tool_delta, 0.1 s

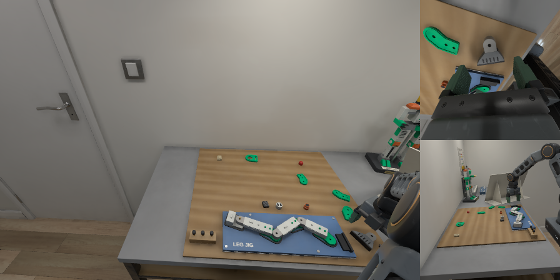R 490 557 317, 0 100 0, 39 0 -92, 84. Base. Camera 622, 0 57 82, 100 0 0

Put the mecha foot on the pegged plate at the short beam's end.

R499500515500500499500 B500500500
